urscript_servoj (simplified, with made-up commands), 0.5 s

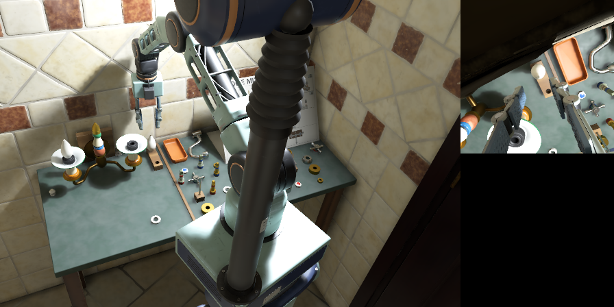R joints 8 58 -2 71 2 51 14, 638 -94 157, 0 1 -100, -41 -91 0, 44. Torso joints 422. Base. Camera -355 473 1049, 53 -52 -67, -64 -76 9
servoj([0.1355, 1.0053, -0.0337, 1.2467, 0.0426, 0.8939, 0.2379])
rq_move(173)
set_torso([0.422])
set_base([0.000, 0.000, 0.0000])

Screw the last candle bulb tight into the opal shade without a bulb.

servoj([0.1437, 1.0693, -0.0355, 1.2148, 0.0434, 0.8568, 0.2321])
set_base([0.000, 0.000, 0.0001])
